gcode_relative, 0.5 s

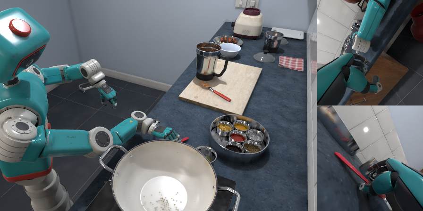R 493 -97 25, 43 -55 -71, 50 -51 70, 19, tips 10 11 82, 10 51 82, 4 29 49, -7 27 43, -14 26 40. L 298 120 82, 0 -1 -100, -64 77 0, 16, tips 10 -13 72, 11 -48 73, 4 -29 49, -6 -27 43, -14 -26 39. Camera 237 -654 655, 26 76 -60, 95 -32 0

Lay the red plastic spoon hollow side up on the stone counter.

T1 G91 G1 X0.0 Y0.0 Z0.0 A0.0 B0.0 C0.0 S5.8
T1 M100 (thumb) 0.0 9.0 0.1
T1 M100 (index) 0.0 -7.0 -0.7
T2 G91 G1 X0.0 Y0.0 Z0.0 A0.0 B0.0 C0.0 S15.8
